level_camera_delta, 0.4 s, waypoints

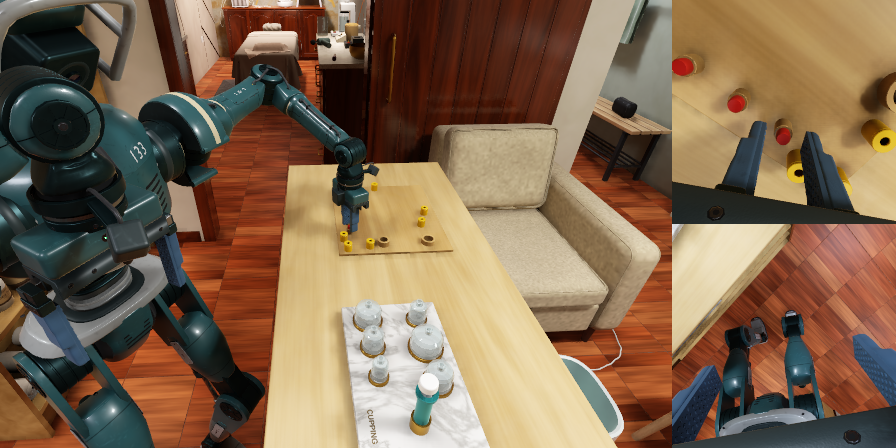R -215 306 286, 0 100 0, -48 0 -88, 110. L 40 596 869, 2 100 1, 48 0 -88, 30. Base. Camera 637, 0 57 82, 100 0 0

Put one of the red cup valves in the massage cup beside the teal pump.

L500500500500500500477 B500500500
